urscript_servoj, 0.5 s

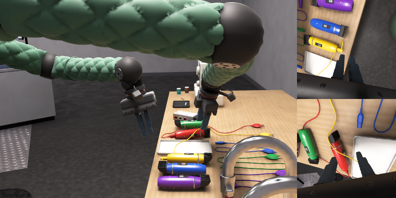R joints 76 49 -96 85 -86 56 -108, 878 -296 846, 12 32 -94, -60 -73 -33, 47. L joints 66 9 -88 103 59 -80 -49, 605 -263 884, 11 -24 -96, -59 77 -26, 11. Torso joints 744. Camera -39 -889 1213, 70 67 -24, 68 -73 -4
servoj([1.3347, 0.8488, -1.6751, 1.4864, -1.5055, 0.9772, -1.8909]) # right
rq_move(147) # right
servoj([1.1545, 0.1581, -1.5380, 1.8048, 1.0230, -1.3916, -0.8595]) # left
rq_move(229) # left
set_torso([0.744])

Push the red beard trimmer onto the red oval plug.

servoj([1.3263, 0.8015, -1.6773, 1.4494, -1.5869, 0.9004, -1.9063]) # right
servoj([1.1635, 0.1654, -1.5316, 1.8273, 1.0335, -1.4057, -0.8496]) # left
